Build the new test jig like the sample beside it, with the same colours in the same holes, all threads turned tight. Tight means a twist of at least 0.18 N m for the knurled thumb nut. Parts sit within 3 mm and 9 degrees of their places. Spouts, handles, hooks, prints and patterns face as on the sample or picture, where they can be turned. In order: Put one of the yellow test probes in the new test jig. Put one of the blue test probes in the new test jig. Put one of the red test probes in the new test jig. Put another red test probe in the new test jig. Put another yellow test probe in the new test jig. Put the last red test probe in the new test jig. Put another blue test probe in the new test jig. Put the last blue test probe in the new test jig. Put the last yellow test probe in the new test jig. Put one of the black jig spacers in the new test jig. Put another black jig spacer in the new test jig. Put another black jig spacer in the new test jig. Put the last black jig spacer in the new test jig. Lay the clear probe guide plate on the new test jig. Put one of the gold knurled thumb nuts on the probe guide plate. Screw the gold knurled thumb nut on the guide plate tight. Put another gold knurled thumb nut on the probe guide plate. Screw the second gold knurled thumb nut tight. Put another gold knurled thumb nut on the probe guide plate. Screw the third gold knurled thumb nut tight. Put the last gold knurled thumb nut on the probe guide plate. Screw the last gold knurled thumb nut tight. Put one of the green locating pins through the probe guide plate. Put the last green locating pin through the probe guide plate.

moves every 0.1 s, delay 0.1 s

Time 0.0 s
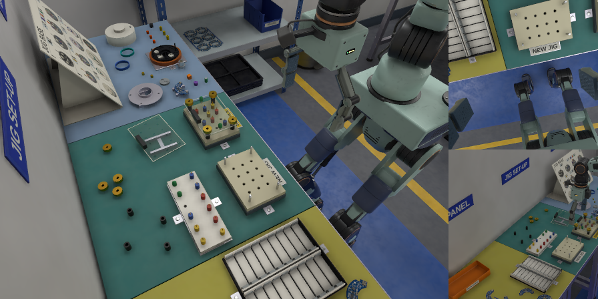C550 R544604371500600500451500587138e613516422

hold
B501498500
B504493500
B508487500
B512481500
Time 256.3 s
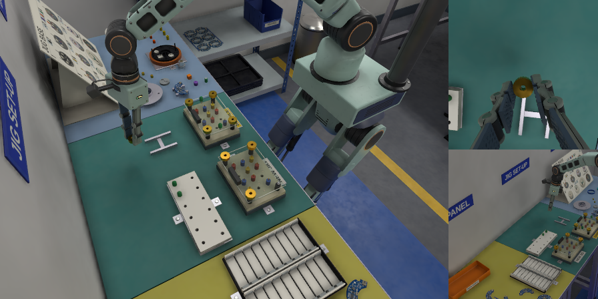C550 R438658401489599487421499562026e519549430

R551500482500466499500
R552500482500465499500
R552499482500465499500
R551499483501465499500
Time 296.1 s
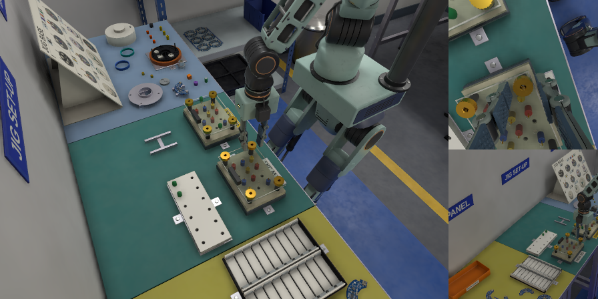C550 R520664400500600500594500533036e571524415

R482488488500497500500
R469492480500495500500
R460497475500494500500
R457500473500494500500
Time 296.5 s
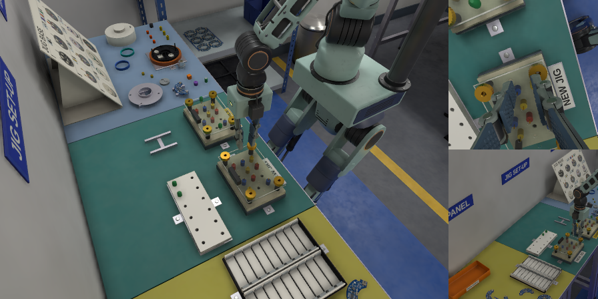C550 R513659395500600500593500537024e570525414

R456501472500494500500
R456501472500494501500
R456501472499494501500
R456501472499493500500
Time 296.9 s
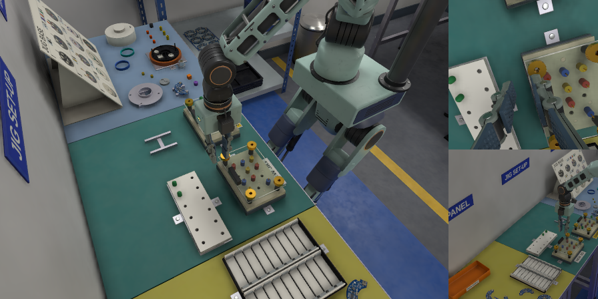C550 R494659383500600501589499545024e560534403

R455501471499493500500
R458506473499494501500
R464515477499495501500
R475522484499497501500
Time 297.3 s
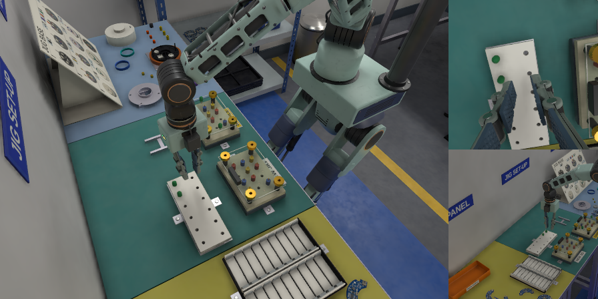C550 R475660371501600501584499554024e547547396

R488525492
R498519499
R501509501
R500502500
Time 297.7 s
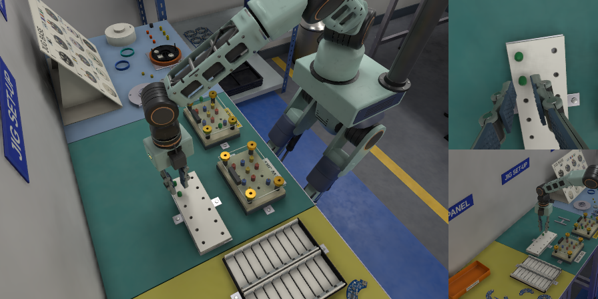C550 R469669367500600500583499556024e540556393

hold
hold
hold
R500506499
R500512498
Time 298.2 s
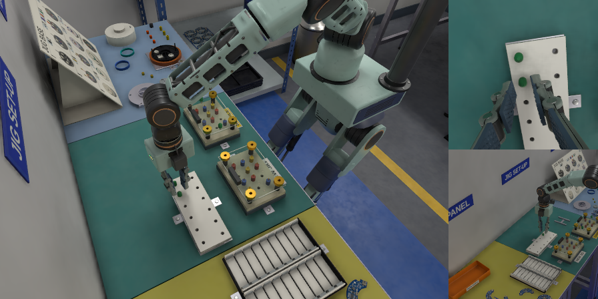C550 R469670367500600500583500556024e540555393

R500515498
R500513499
R500508500
hold
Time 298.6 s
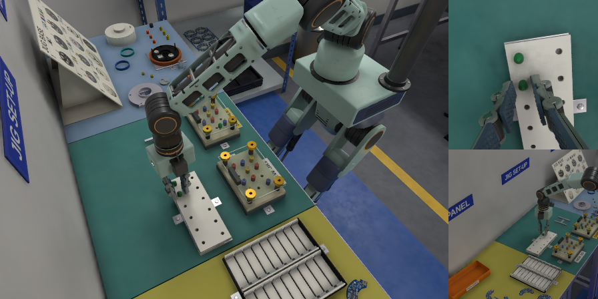C550 R469675366500600500583500556024e539559391

hold
R500500500500500500475
hold
hold
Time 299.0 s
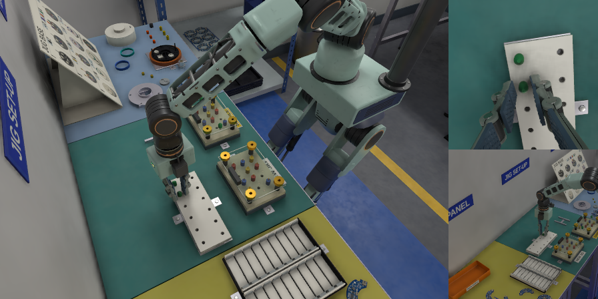C550 R469676366500600500583500556020e538559391

hold
hold
hold
hold
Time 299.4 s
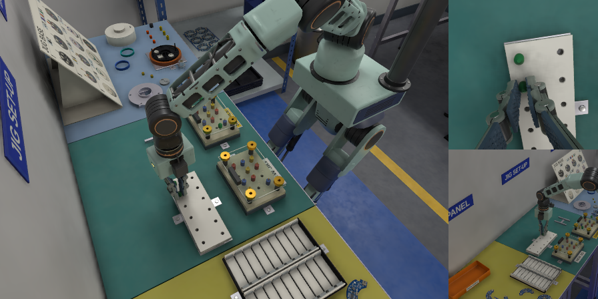C550 R469676366500600500583500556011e538559391

hold
R500493500e504498498
R500484500
R500471500
R502462500
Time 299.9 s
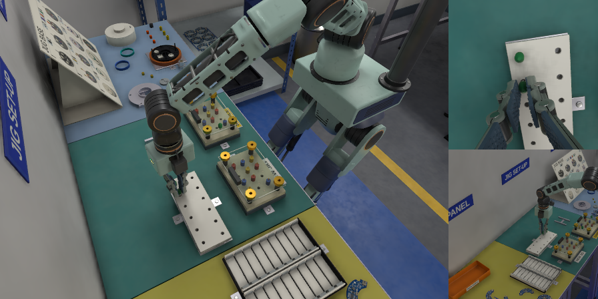C550 R469671366500600500583500556011e540557391

R512461499500499500500
R525466498501498500500
R541480497501497500500
R550493497501496499500
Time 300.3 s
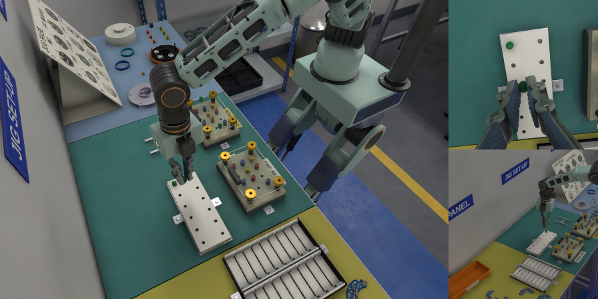C550 R476656365499600500582501558011e547547395

R555500498501496499500
R555500497500497499500
R555500497500497500500
R554500497500496500500
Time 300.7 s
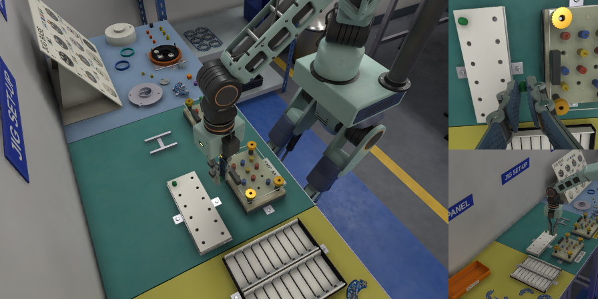C550 R500655364499600499579501562011e562537399

R554500497500496499500
R551501497501497499500
R538506498501498499500
R523511499500498499500
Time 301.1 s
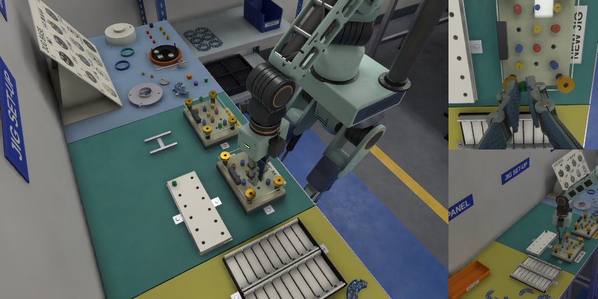C550 R522656363499600500575501566011e575530404

R509509499
R503504500
hold
hold
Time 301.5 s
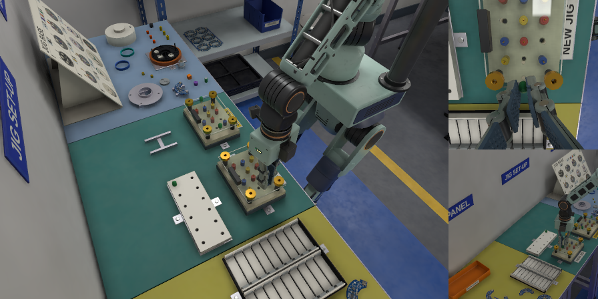C550 R526659363500600500575500567011e576529404

hold
R500506500
R500513500
R500516500
R499516500
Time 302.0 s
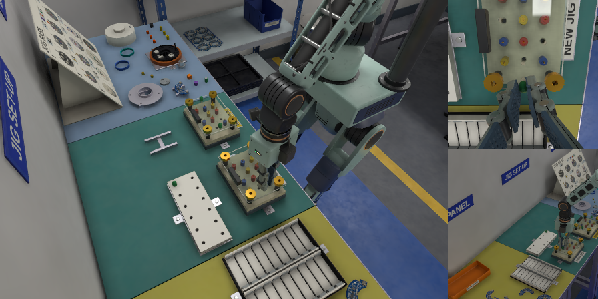C550 R526662363500600500575500567011e576531403

R500515500
R500514500
R500512500
hold
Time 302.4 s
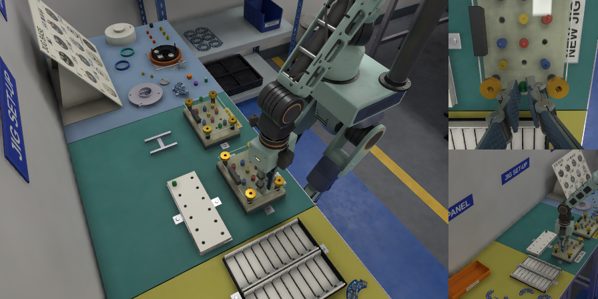C550 R526666363500600499575500567011e574533400

hold
R500507500
R500503500
R500501500
R500500500
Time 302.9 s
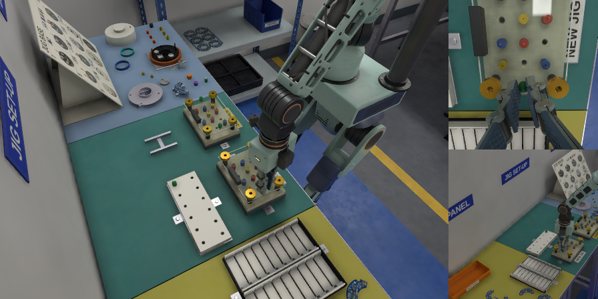C550 R526666363500600500575500567011e574532400

R500499500
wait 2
R500500500
R500501500500500500510
R500501500500500500505
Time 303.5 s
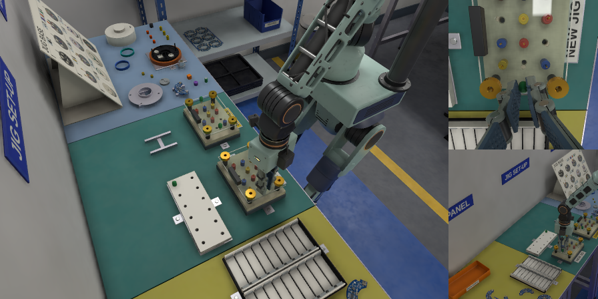C550 R526666363500600500575500567012e574532400

hold
hold
R500498500
R500492500
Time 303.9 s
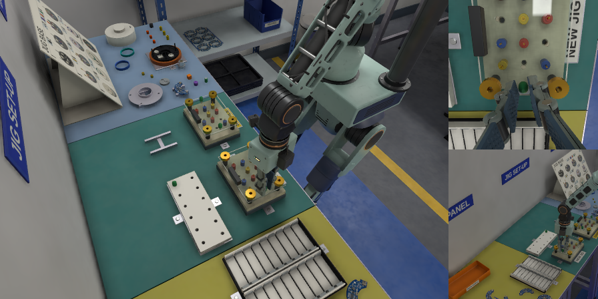C550 R526666363500600500575500567017e574532400

R497486500500500500508e507496505
R485484503e501498504
R471486506e490500503
R458491509
